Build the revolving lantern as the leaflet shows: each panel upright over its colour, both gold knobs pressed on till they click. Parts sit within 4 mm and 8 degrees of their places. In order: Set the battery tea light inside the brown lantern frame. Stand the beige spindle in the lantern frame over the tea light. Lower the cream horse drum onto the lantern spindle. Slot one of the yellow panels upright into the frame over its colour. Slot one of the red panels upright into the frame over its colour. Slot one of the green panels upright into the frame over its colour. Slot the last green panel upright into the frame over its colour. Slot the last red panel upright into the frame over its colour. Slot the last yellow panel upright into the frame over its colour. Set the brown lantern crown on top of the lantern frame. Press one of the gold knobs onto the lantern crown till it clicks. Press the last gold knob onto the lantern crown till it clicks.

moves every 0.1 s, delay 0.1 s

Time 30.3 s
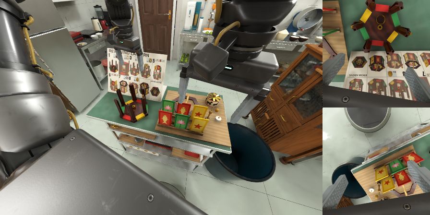C547 R526547292500600500413500549110e576469248 L463564375500600500413500549110e417489332 E529548

hold
R500498500 L500498500
R500495500e500495500 L500494500e500495500
R500489500e500489500 L500489500e500489500
R500483499e501482501 L500484499e499483501
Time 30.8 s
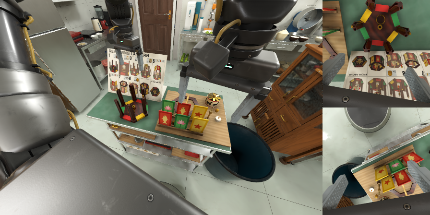C547 R526547292500600500413500549110e576470248 L463564375500600500413500549110e417489332 E529548

R500479499e500479500 L500479499e500479500
R500474500e499476498 L500474499e501476499
R500474500e499477497 L500473500e502476498
R500475500e499477498 L500475500e501477499
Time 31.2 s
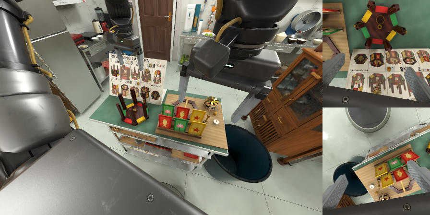C547 R526546292500600500413500549110e576470247 L463563374500600500413500549110e418489332 E529548

R500478499e500479500 L500478500e500478500
R500478500e500479500 L501479500e500478500
R500479500e500479500 L500478500e500478500
R501479500e500479500 L500479500e500479500
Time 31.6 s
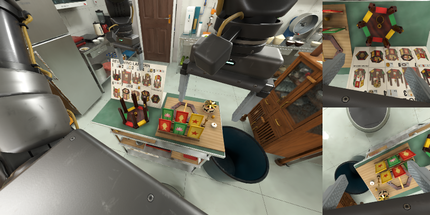C547 R526545292500600500413500549110e576470247 L463562375500600500413500549110e418489331 E529548

R501479499e500479500 L500478500e500479500
R500479499e500479500 L500479499e500479500
R500479500e500479500 L500478499e500479500
R500479500e500479501 L500479500e500479500
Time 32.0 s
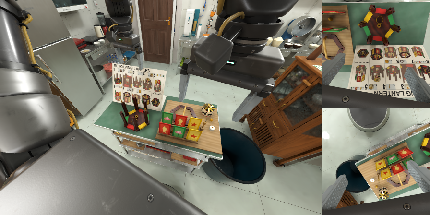C547 R526545292500600500413500549110e576470247 L463562374500600500413500549110e418489331 E529548

R500479500e500479501 L500480500e500479500
R500479500e500478500 L501479500e500479501
R500479500e500478500 L501479500e500479501
R500479499e500478500 L500479500e500478500
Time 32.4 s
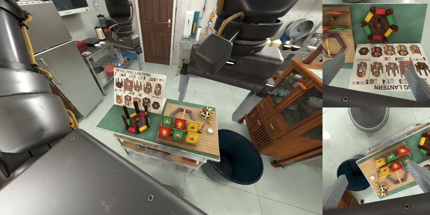C547 R526546292500600500413500549110e576470247 L463562375500600500413500549110e418489331 E529548

R500478499e500478500 L500478500e500478500
R500478500e500478500 L500477499e500478500
R500478500e500479500 L500478499e500478500
R500480500e501480502 L500480500e499479500
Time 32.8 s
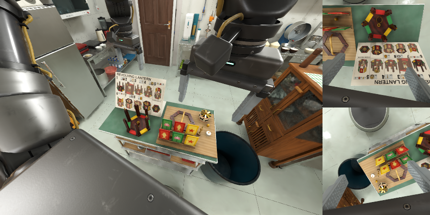C547 R526546292500600500413500549110e576470247 L463562375500600500413500549110e418489331 E529548

R500485500e502481504 L500485500e498482503
R501490500e502487503 L500491500e498488503
L500496500
hold
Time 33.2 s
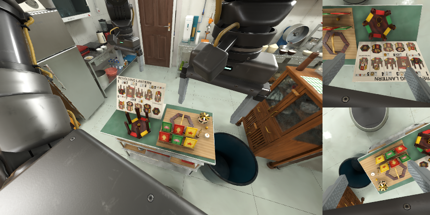C547 R526548292500600500413500549110e576470248 L463565375500600500413500549110e417489332 E529548

hold
hold
B499500501
B490500504
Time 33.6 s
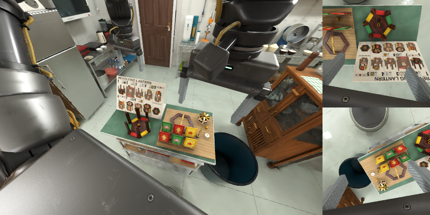C547 R526547292500600500413500549110e577469248 L463564375500600500413500549110e417489332 E529548

B474500510
L498499497 B458499517
B449499522
L492495489 B446499523
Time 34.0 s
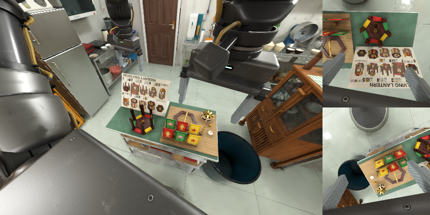C547 R526548291499600499413500549110e576469247 L463565374499600499413500548110e418488332 E529548

R495498492 B450499520
L502499500 B461499516
B477500509
B493500504
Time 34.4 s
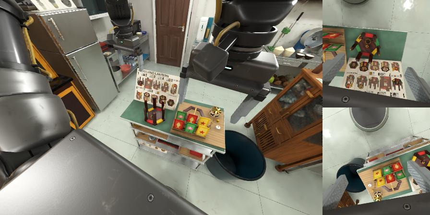C547 R526547292501600501413500549110e579470252 L464563375501600501413500549110e420489336 E529548

B501500509
B504500520
L497500499 B504500533
R493497495 B505500544
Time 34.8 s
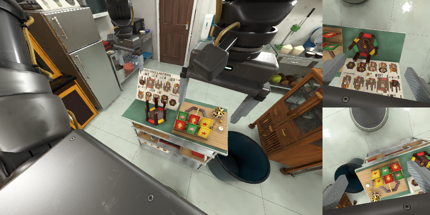C547 R526548292499600500413500549110e575469246 L463564374499600500413500549110e417488331 E529548

B505500554
L497499499 B507500562
B508500569
R503501503 B509501575
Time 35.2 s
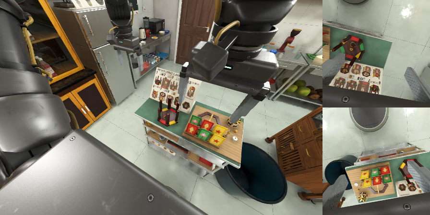C547 R526547292500600500413500549110e578469246 L463564375500600500413500549110e421489334 E529548

L501501501 B509501579
B509501583
B509501582
L497499498 B509501582
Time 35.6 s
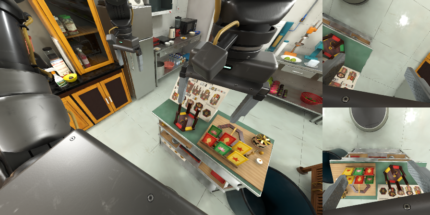C547 R526547292500600500413500549110e576469245 L463564374500600500413500549110e420489333 E529548

B509501581
B509501577
B509501572
B508500565
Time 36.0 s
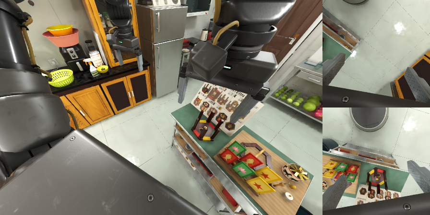C547 R526547292500600500413500549110e577469245 L463564374500600500413500549110e419489333 E529548

B506500558
L500499499 B505500550
L501499499 B504500540
B503500529
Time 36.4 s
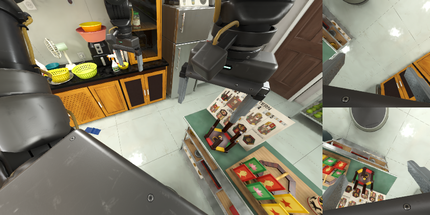C547 R526547292500600500413500549110e577469246 L463564374500600500413500549110e419489332 E529548

R503500499 B502500517
L504500499
hold
hold
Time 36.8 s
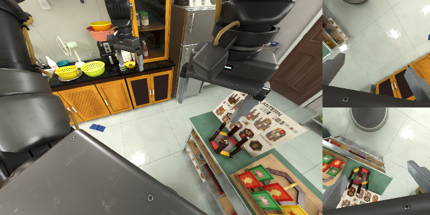C547 R526547292500600500413500549110e576469248 L463564374500600500413500549110e417489332 E529548

hold
L499499500
hold
hold
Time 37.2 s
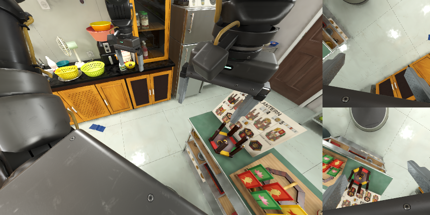C547 R526547292500600500413500549110e576469248 L463564375500600500413500549110e417489332 E529548

hold
hold
E491500
E469501
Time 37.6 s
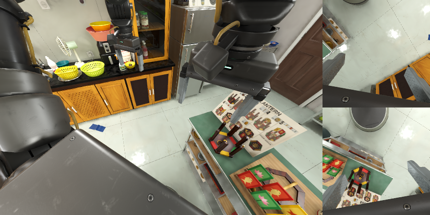C547 R526547292500600500413500549110e576469248 L463564375500600500413500548110e417489332 E529548

E438502
E406504
E377505
E355506
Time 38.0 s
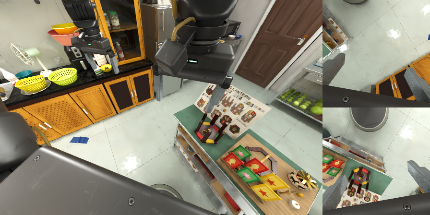C548 R509547297500600500403500525110e569469267 L427564360500600500403500524110e394488307 E514549

E342506
E340506
E349506
E368505
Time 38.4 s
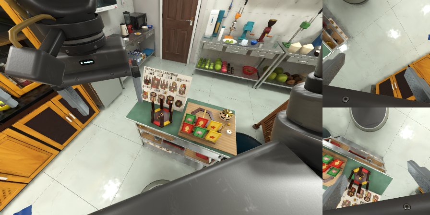C549 R467547289500600500408500461110e533469302 L364563291500600500408500461110e369488228 E477550

E395504
E429503
hold
hold
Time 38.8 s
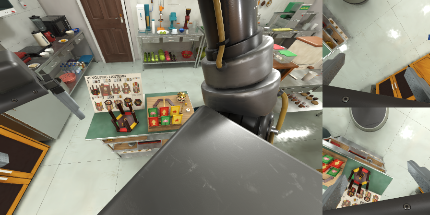C550 R446546270500600500433500426110e500468309 L351563228500600500433500426110e382488174 E453551

hold
hold
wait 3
R502497507500502500460
R504496516500505500460
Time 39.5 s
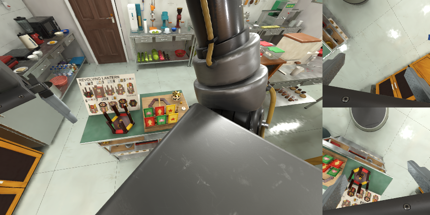C550 R445546268500600500435500424110e498468309 L351563223500600500435500424110e384487170 E451551

R508499530500508500460
R513506541499511499460
R516513548499513499461
R519518550499515499500
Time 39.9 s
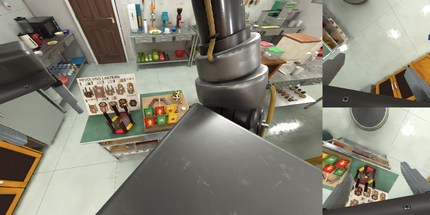C550 R448546279500600500428500431079e502469318 L351563223500600500435500424110e384488170 E451551

R521522550500515500500
R522524547500515500500
R524526544500514499500
R524527543500515499500e524517533
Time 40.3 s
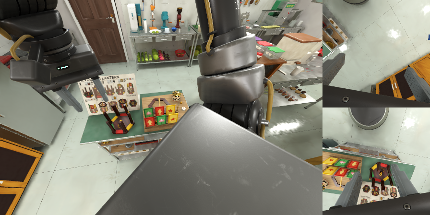C550 R456555299500600498415499448054e511475334 L351563223500600500435500424110e384487170 E451551

R525529542500515499500e525518531
R525530541499515500500e526521531
R526531540499514500500
R527532539500514500500
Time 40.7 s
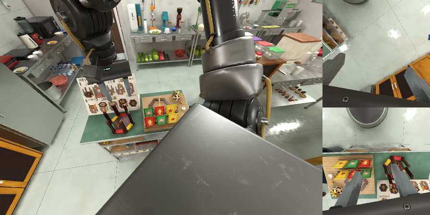C550 R466567317501600497406500467054e521483349 L351563223500600500435500424110e384487170 E451551

R527533538500515499500
R527533537500515500500
R528534536500515500500e530528523
R528534535500514500500e531528519
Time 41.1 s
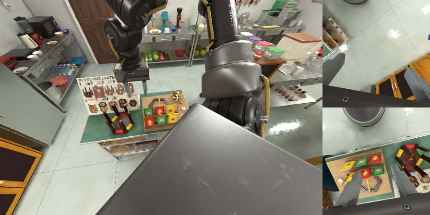C550 R476581333500600496401500488054e532495361 L351563223500600500435500424110e384487170 E451551

R529535534500514500500e531531518
R530535533499515500500e533534516
R530535532499515500500
R530536532500515500500
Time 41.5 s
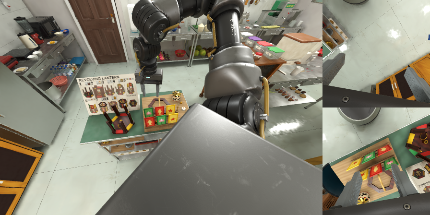C550 R488595347499600494400500509054e545508369 L351563223500600500435500424110e384488170 E451551

R530537531500515500500
R530537530500515500500
R530537529500514500500
R531537529500514500500
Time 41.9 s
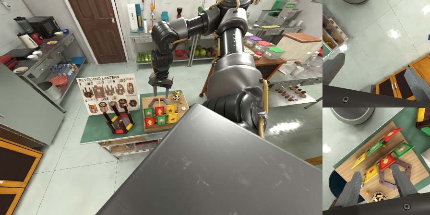C550 R501611360498600493405500530054e560523372 L351563223500600500435500424110e384488170 E451551

R532537528500515500500
R532538527500515500500e532536495
R532539526500515501500e531536492
R532538525500514501500e527531491
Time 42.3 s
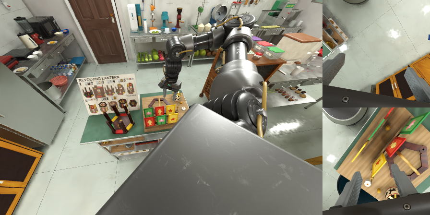C550 R514626372496600493413500549054e573538371 L351563223500600500435500424110e384488170 E451551

R532538524500514500500e523527491
R533538524500515500500
R534540523500515501500
R533538522501515501500
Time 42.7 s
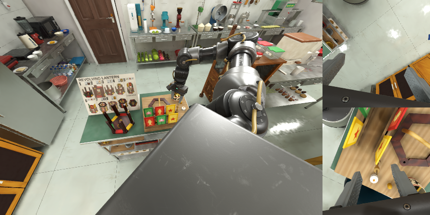C550 R527642382495600492425501566054e583548368 L351562223500600500435500424110e384487170 E451551

R533539519501514501500
R532537517500514501500
R527533514500512501500
R522527511500510501500
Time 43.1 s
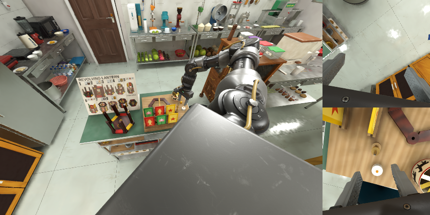C550 R541658390492599494440501580054e587553365 L351562223500600500435500424110e385487170 E451551

R514520507501507500500
R508513503501504500500
R503506501
hold
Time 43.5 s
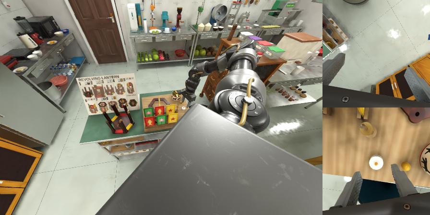C550 R548667393491599495449500586054e586555366 L351562223500600500435500424110e385487170 E451551

hold
hold
hold
R498507500
R497515500
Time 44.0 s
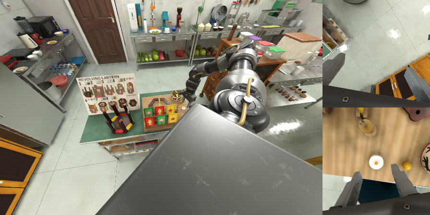C550 R548668393491599495449500586054e586555366 L351562223500600500435500424110e385487170 E451551

R497522499e488510505
R498525499e488513505
R499521499e490512504
R499514500e494509502
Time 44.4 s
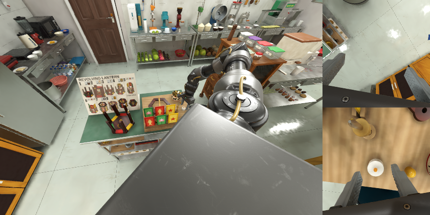C550 R548676393491599495449500586054e581558368 L351562223500600500435500424110e385487170 E451551

R499506499
R500502499500501500500
hold
R500500500500500500460
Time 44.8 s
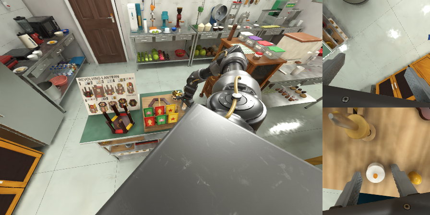C550 R547680393491599495450500586054e579561369 L351562223500600500435500424110e385487170 E451551

R500500500500500500460
R501500500500500500460
R501500500500500500460
R500499500500500500466
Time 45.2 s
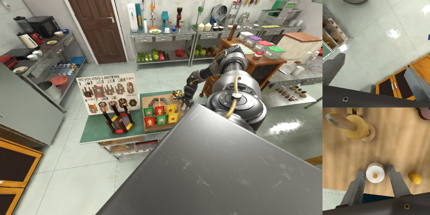C550 R547680393491599495450500587034e580561369 L351562223500600500435500424110e385487170 E451551

hold
hold
hold
R501492500
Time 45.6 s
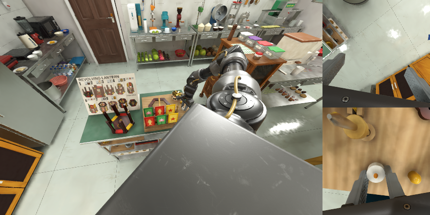C550 R547679393491599495450500587030e580561369 L351562223500600500435500424110e385487170 E451551

R502482500
R503471501500499500500
R502464500500498500500
R497456499500495500500
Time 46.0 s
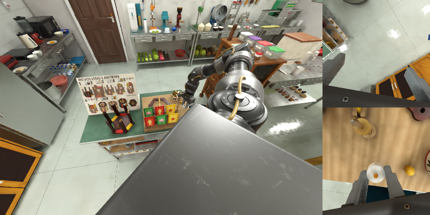C550 R548671393491599495449500586030e584558367 L351562223500600500435500424110e385487170 E451551

R491450497499491500500
R481449494499490500500
R472452491499490500500
R463458488500489499500
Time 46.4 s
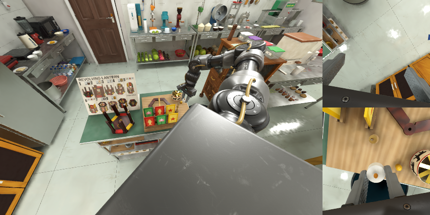C550 R543651392491599494440499580030e591553363 L351562223500600500435500424110e384487170 E451551

R457464486500489499500
R452471484499489499500
R449476484499490500500e467488518
R448481483499490500500
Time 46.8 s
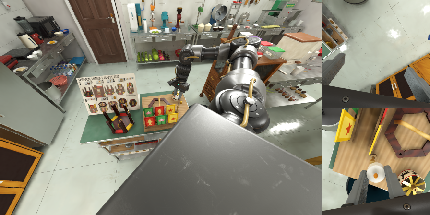C550 R525637386493599493428500570030e585551367 L351562223500600500435500424110e385487170 E451551

R448483483500490500500
R447486481500489500500e455487517
R446488482500489501500e450484514
R446491483500490501500e447485511
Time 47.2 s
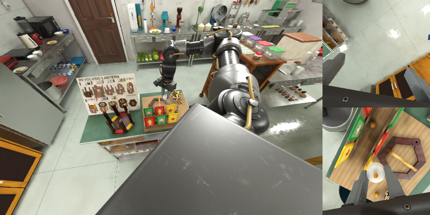C550 R504631378494600492419500558030e567546374 L351562223500600500435500424110e385487170 E451551

R446492483500490500500
R446493482500490500500
R447495482499490500500
R446498481499490501500
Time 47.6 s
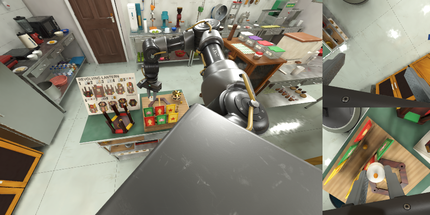C550 R481627371496599491411500546030e545540378 L351562223500600500435500424110e385487170 E451551

R446499482500489501500e443488495
R446501482500489500500e440487491
R446502483501490500500e442493488
R446507481500490500500e445503486
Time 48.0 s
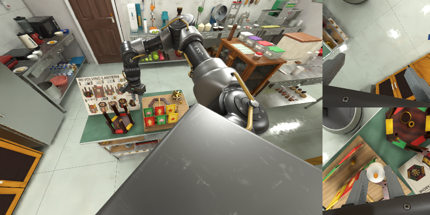C550 R459627364497599490405501532030e521537376 L351562223500600500435500424110e385487170 E451551

R446511482500490501500e445507482
R449516483500490501500
R452522484500490501500
R457531486500489501500
